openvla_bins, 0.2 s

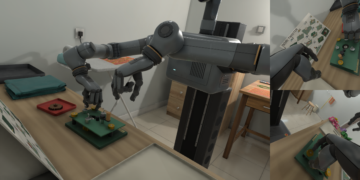R -189 69 838, -15 96 22, 87 24 -44, 17, tips 17 24 124, 26 71 125, 6 43 74, -13 40 66. L -31 20 612, -12 94 31, 96 4 27, 17, tips 16 -23 123, 26 -70 125, 6 -43 75, -13 -40 67. Camera 426, 13 -94 -32

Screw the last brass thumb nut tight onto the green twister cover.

141 131 124 128 126 127 40 128 128 128 128 128 128 128 128 128 128 128 128 128 128 128 128 128 128 48 128 128 128 128 128 128 128 128 128 128 128 128
